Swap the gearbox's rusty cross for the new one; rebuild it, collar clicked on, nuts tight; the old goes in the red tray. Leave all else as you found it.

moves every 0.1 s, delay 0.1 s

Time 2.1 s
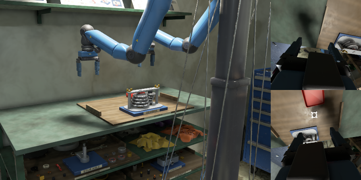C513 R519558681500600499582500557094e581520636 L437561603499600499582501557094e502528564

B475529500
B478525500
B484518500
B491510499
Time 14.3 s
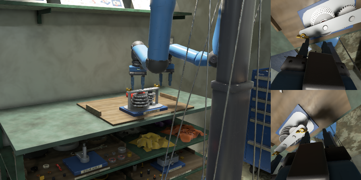C513 R548582643500600500600500508046e609535593 L505582614500600500600500509046e525535538

R493499525 L492499525
R487500518 L487500519
R484498511 L484499511
R488493505 L489493504
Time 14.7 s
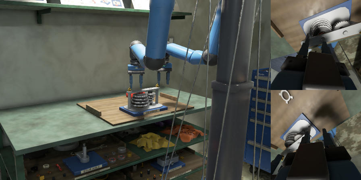C513 R545582654501600499600500508046e603533600 L502582625500600500600500509045e523532548

R494489499 L494489499
R491491489 L491491490
R486496480 L486496481
R486500480 L486500480
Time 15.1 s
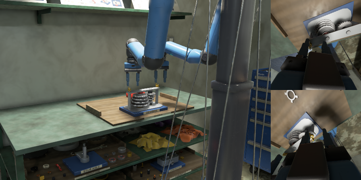C513 R540579651501600500600500508046e600533601 L497578622500600500600500509046e521532548

R489501485 L489502485
R494501493 L494501492
hold
hold
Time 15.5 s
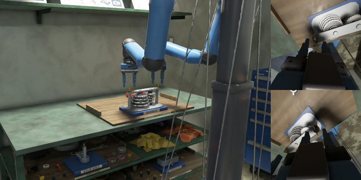C513 R536579646501600500600499508046e599533600 L493579617500600500600500508046e521533543

L501500501
R500500499500503500500 L501500500500503500500
R500502499500520501500 L500503500500520500500
R500505499500539501500 L500506500500538500500
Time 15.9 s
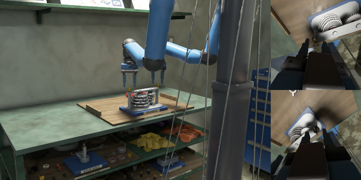C513 R536579646500600500600500502046e599533600 L493579617500600500600500502046e522533544

R500507500500547500500 L500506500500545500500
R500507500500548500500 L500506500500547500500
R500506500500548500500 L500507500500547500500
R500506500500547500500 L500506500500545500500
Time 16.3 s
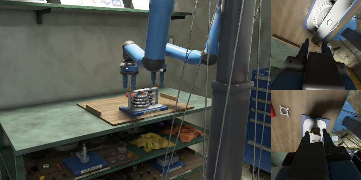C513 R536582646500600500577500436046e600533599 L493582617500600500578500438046e522533543

R500505500500539500500 L500504499500537500500
R500503500500528500460 L500503499501527500460
R500501500500515500460 L500502500501515500460
R500500500500505500460 L500500500500504500460
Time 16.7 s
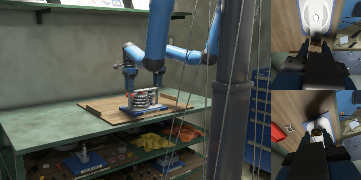C513 R536584646500600500534500406044e600533599 L493584617500600500538500408046e522534543

R500500500500500500462
L500499501500500500463
hold
hold
hold
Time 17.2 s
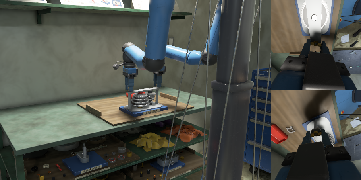C513 R536584646500600500533500406037e600533599 L493584617500600500537500407037e522534543

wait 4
R500500500500496500500 L500499501500496500500
R500500500500477500500 L500499501500477500500
R500500500500457500500 L500499501500457500500
R500500500500449500500 L500499501500449500500
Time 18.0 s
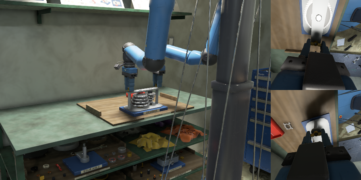C513 R536584646500600500555500417037e600533599 L493584617500600500558500418037e522534543

R500500499500447500500 L500499501500448500500
R500499499500447500500 L500499501500447500500
R501499499500447500500 L500499501500447500500
R501499499500447500500 L500499501500447500500
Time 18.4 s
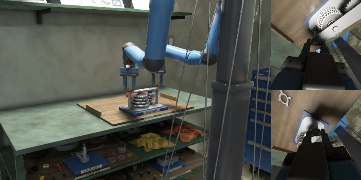C513 R536584646500600500599500483037e600533599 L493584617500600500599500485037e522534543

R501499499500446500500 L500499501500446500500
R501499499500446500500 L500499501500447500500
R501499499500449500500 L500499501500449500500
R501499499500458500500 L500498501500457500500
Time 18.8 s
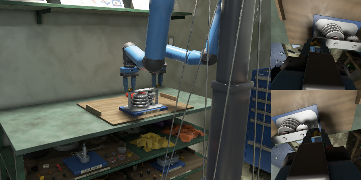C513 R536584646500600500580500561037e600533599 L493584617500600500580500560037e522534543

R501498500500469500500 L500498500500469500500
R502497500500483500500 L500496500500483500500
R502496500 L500495500
R501497499 L501497500
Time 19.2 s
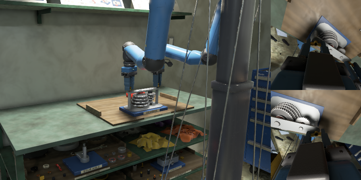C513 R536583646499600500550500587037e600533599 L493583617500600500550500586037e522533543

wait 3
R501499500
hold
L500499499
R501499500
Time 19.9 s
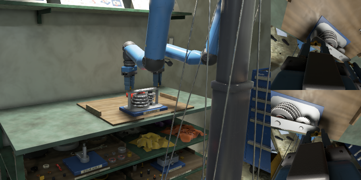C513 R536583646500600500550500586037e600533599 L493582617500600500550500586037e522533543

hold
hold
R500490500 L500490499
R501482502 L498482498
R505487514500503500500 L484490495500503500500
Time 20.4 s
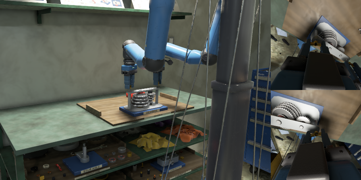C513 R536580646500600500551500586037e600533599 L493579617500600500550500586037e522533543

R510498527499506500500 L470504491500506500500
R511515532499507500500 L466520490500506500500
R510531532501507499500 L467533491500506500500
R509540527501507499500 L471539491500505500500
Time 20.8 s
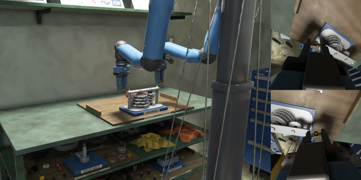C513 R540582658500600499558501581037e598532604 L481584613500600500557500582037e519533543

R508544521501505500500 L475541491500504501500
R506546515501503501500 L478543492500504501500
R504546510501503501500 L481543493500504501500
R502540506 L485537495501503501500
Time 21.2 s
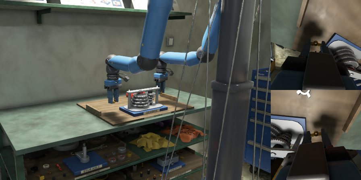C513 R543602666500600499564501577037e597530608 L470603609501600499562500578037e515532545

R501532502 L489530497501502501500
R500518500 L494517498
hold
R500500499500500500500 L501499499500500500500
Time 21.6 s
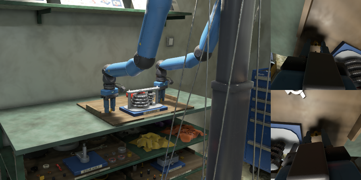C513 R543614668500600500564500576037e594529612 L465614608500600500564500576037e512531547

hold
hold
hold
hold
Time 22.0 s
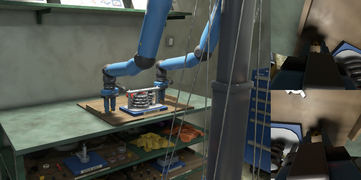C513 R543614667500600500564500576037e594529612 L466613608500600500565500576037e512531547

L499500501
hold
L500500501
hold
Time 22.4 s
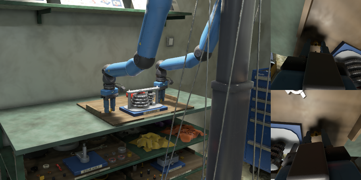C513 R543614668500600500564500576037e594529612 L466614608500600500564500576037e512531547

L500499500
hold
R500502500 L500502500
R500507500 L500507499
R499509501 L501508499
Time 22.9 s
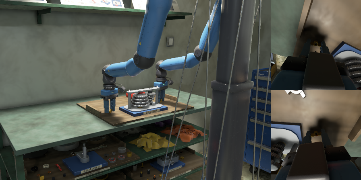C513 R543615668500600500564500576037e594529612 L465614608500600500564500576037e511531548

R499506501 L501507499
R499503500500500500513 L500504500500500500513
hold
hold
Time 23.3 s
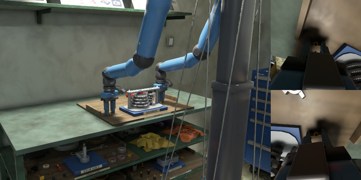C513 R543617668500600500564500576037e593528613 L466617608500600500565500576037e511531548

hold
hold
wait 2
R501500500
hold
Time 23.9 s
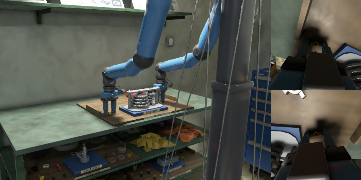C513 R543617668500600500564500576050e593528613 L466617608500600500565500576050e511531548

R500500500
R500494500 L500496500
R500484500 L500488500
R500473499 L500483500
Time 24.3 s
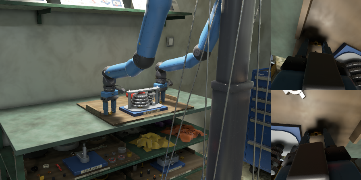C513 R543616668500600500564500576050e593528613 L466616608500600500565500576050e511531548

R499461499 L501481499
R498453497500497500500 L501485499
R496451494500493500500 L500494500
R491454488500488499500
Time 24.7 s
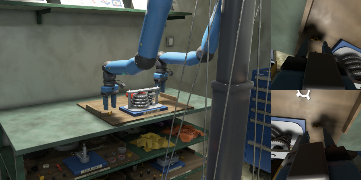C513 R542597667499600500562500579050e596530609 L466609608500600500564500576050e513532546

R485457482500482499500
R480464475499475499503
R476473469499468500500
R473483465500464500500
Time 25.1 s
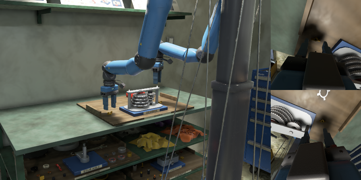C513 R535580658500600500534500594050e596531606 L466609608500600500564500576050e512532546

R472493463500462500500
R471500463499462500500
R471506464499462500500
R473509467500466500500
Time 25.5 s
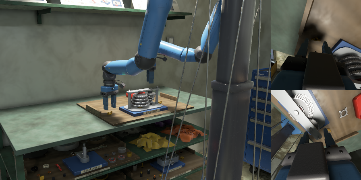C513 R524577644500600500484500599053e592530602 L466609608500600500564500576050e512532546

R479510473500473500500
R487508482500482500500
R494503492500492501500
R499500499
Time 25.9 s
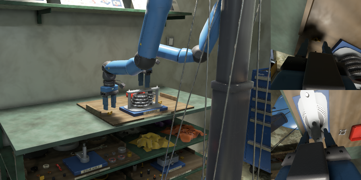C513 R514582631501600501443500582053e587529600 L465609608500600500564500576050e512532546

hold
hold
R500508500
R501515500499500500500
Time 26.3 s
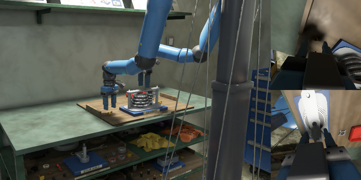C513 R514582632500600500443500582053e588530599 L466609608500600500564500576050e512532546

R501514500
R500510501500500500460
R501505500500500500460
R501501500500500500460
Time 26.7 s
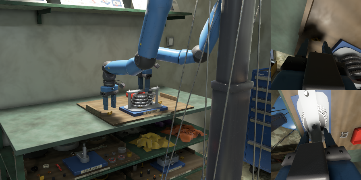C513 R515588632500600499443501582053e588530600 L466609608500600500564500576050e512532546

hold
hold
R500499500500500500463
hold
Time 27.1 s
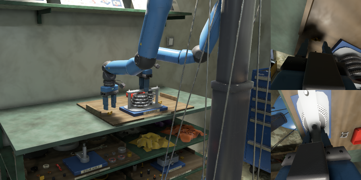C513 R515588632500600499443501582035e588530600 L466609608500600500564500576050e512532546

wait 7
R500498500 L500497500
R500491500 L501488500
R500481500 L502477500500501500500
R500468500 L506466502
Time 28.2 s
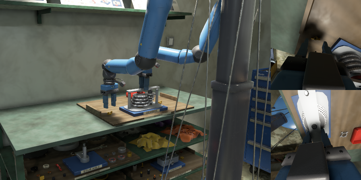C513 R515585632500600499443501582035e588530600 L466605608500600500565500576050e513532546

R503460502500502500500 L511458505500502500500
R511464512500510500500 L519458508500504500500
R520475524500519500500 L526463511500505500503
R527494531500524500500 L533471515500505500500
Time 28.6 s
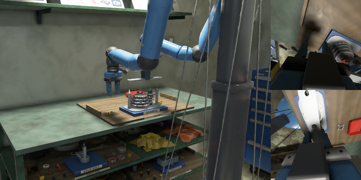C513 R518570635499600500452500588035e588529601 L472588611500600500568500573050e516533544

R529511534500527499500 L539478518499506500500
R529521534500526499500 L542487520499508499500
R527525532500525500500 L543494520500508499500
R525528530501524500500 L544499520500507500500
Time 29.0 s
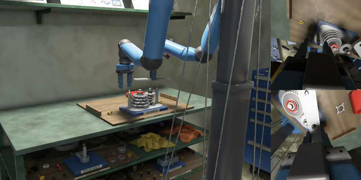C513 R531576651500600499491501600035e593530604 L489580619500600500575500566053e519533546

R525529529501523500500 L543503519500507500500
R524531528500522500500 L536505516500507499500
R523532527500522500500 L527505512500505499500
R523533527501521500500 L515503507
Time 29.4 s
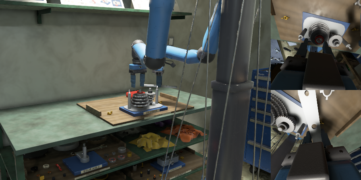C513 R541589663500600499526501596035e597531606 L507581627499600499582501558053e523532549

R522534526501520500500 L505500502501501499500
R521535525501520500500
R520534524501519500500 L499500499500500500500
R517530520501516500500
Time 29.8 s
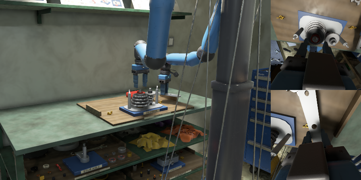C513 R551605675500600499555501583035e598530612 L509581628500600500582500557053e524532550

R512524516501512500500
R507513509500506500500
R502503503500502500500
hold
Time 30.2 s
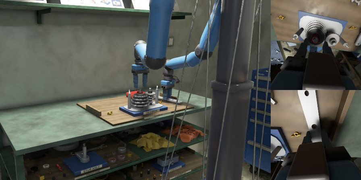C513 R556614681499600499567501574035e597527618 L509582628500600500582500557053e524532550

hold
hold
hold
hold
R499499499
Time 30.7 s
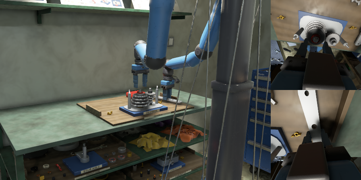C513 R556614681500600500568500574035e597527618 L509581628500600500582500557053e524532550

hold
hold
hold
R501504500 L500510499
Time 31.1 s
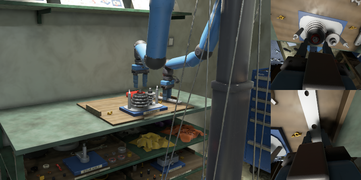C513 R556614681500600500567501574035e597527618 L509581628500600500582500557053e524532550

R501508500 L499520499
R500508499 L499519500
R500505499 L500513500
L500507500
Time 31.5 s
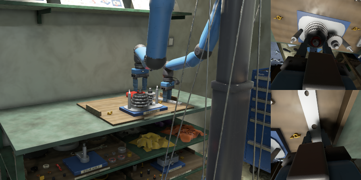C513 R556617681500600500567501574035e596527619 L509587628500600500582500557053e524532549

R501500500 L500502499
hold
R500500499500500500517 L500499499500500500460
L500499500500500500460
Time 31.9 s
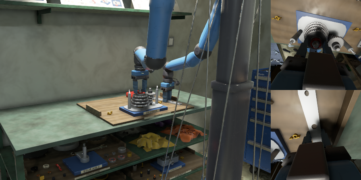C513 R556618681500600500567500574035e596527619 L509590628500600500582500557053e524532549

L500500500500500500460
hold
L500500500500500500460
L500499500500500500463
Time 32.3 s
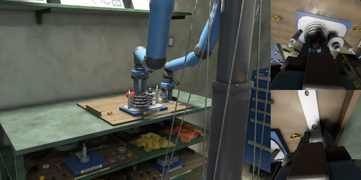C513 R556618680500600500567501574052e596527619 L509590628500600500582500557037e524532549

R500499500 L500499500
R500494500
R500489500
R501486500
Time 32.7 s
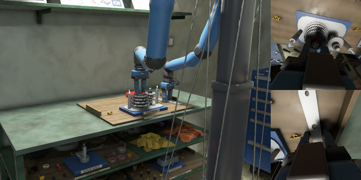C513 R556617680500600500567501574052e596527619 L509590628500600500582500557037e524532549

R500487500 L500498499
R500492499 L500489500
L499480500
R500500500 L491471499
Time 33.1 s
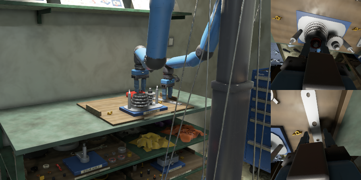C513 R556612680499600500567500574052e598528617 L509589628500600500582500557037e524532549

L481470497
L467486496
L454506494
L451519494
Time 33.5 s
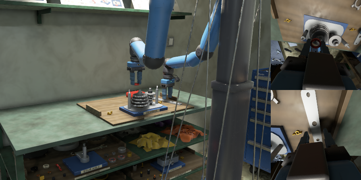C513 R556612680499600500567501574052e598528617 L500578627500600500582500557037e521532551

L453526494
L458532495
L463538495
L470544496
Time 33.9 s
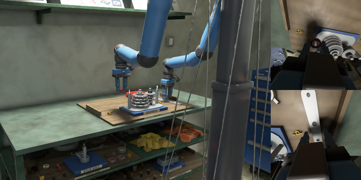C513 R556612680500600500567501574052e598528617 L479589624501600500582500557037e515530553

L479547497
L487543499
L494535499
L499521499
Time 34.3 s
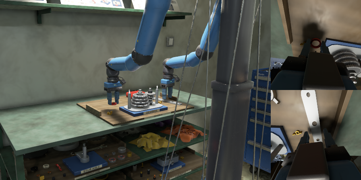C513 R556612680500600500567500574052e598528617 L469609623500600499582500557037e509527558

hold
hold
hold
hold
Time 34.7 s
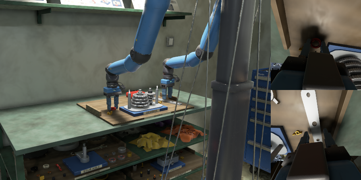C513 R556612680500600500567501574052e598528617 L469614622500600500583500557037e508526559

hold
L500505501
L500509501500499500500
L500508500
